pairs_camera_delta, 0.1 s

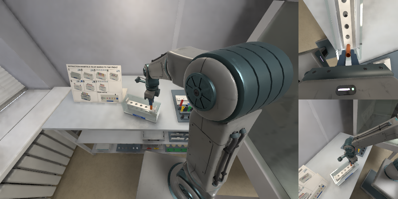R 14 17 633, 0 68 74, 36 -69 63, 15. Base. Camera 641, 0 -68 -74

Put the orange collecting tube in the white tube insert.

position x=+0 y=+20 z=+23 rotation rx=+0.1 ry=+0.0 rz=+0.0 grip=-15 | base forward=+0 left=+0 turn_left=+0.0
